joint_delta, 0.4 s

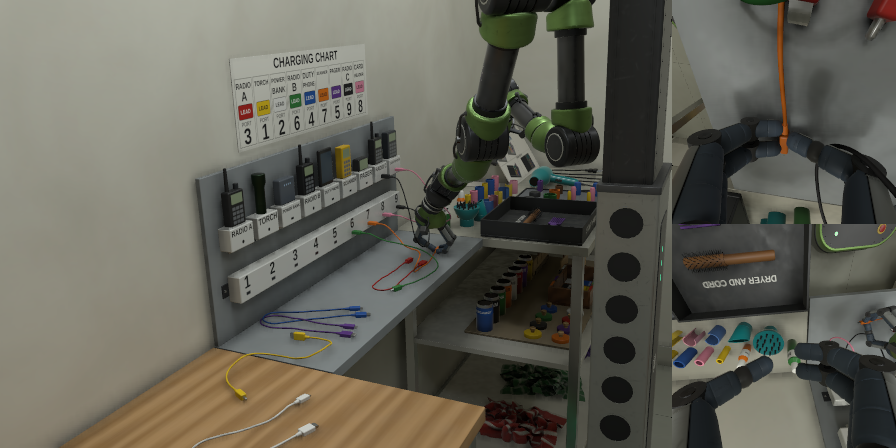R joints 44 -12 126 -20 -77 -131, 338 -490 218, 23 1 -97, 0 100 1, 21, tips 0 -19 129, 12 19 131, -12 19 131. L joints -55 26 41 -35 -41 -98, 427 -245 2, -7 -24 -97, 100 1 -7, 3, tips 0 11 129, 12 -9 130, -12 -9 131. Torso joints 816. Base. Camera -281 1555 646, 48 -83 -27, -87 -49 -6

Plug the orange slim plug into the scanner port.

R500500500500500500501t500500500i500500500m500500500 L494487525506486496497t500492496i500506498m500507496 B500500500
